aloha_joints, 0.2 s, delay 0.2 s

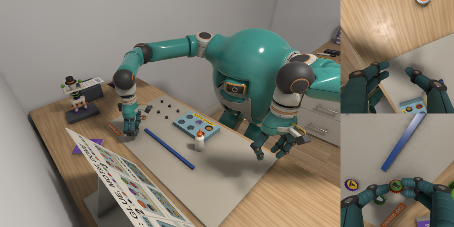R joints 110 49 -70 75 91 -94 11, 602 -136 25, -2 0 -100, 78 63 -1, 22, tips 0 -23 129, 12 15 131, -12 16 130. L joints 98 95 -52 117 -73 99 24, 428 318 117, -1 1 -100, 90 -44 -1, 34, tips 0 26 146, 12 -25 146, -12 -25 147. Torso joints 382. Base. Camera 880 443 557, -51 -63 -59, -75 66 -5
[1.718, 1.657, -0.910, 2.048, -1.267, 1.733, 0.411, 0.27, 0.000, 0.026, 0.146, 0.012, -0.025, 0.146, -0.012, -0.025, 0.147, 1.915, 0.858, -1.220, 1.305, 1.597, -1.640, 0.192, 0.17, 0.000, -0.023, 0.129, 0.012, 0.015, 0.131, -0.012, 0.016, 0.130, 0.382, 0.000, 0.000, 0.000]

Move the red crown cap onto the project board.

[1.718, 1.657, -0.909, 2.048, -1.266, 1.733, 0.411, 0.27, 0.000, 0.027, 0.146, 0.012, -0.025, 0.146, -0.012, -0.025, 0.147, 1.915, 0.844, -1.223, 1.260, 1.582, -1.631, 0.159, 0.05, 0.000, -0.021, 0.128, 0.012, 0.013, 0.130, -0.012, 0.014, 0.129, 0.382, 0.000, 0.000, 0.000]
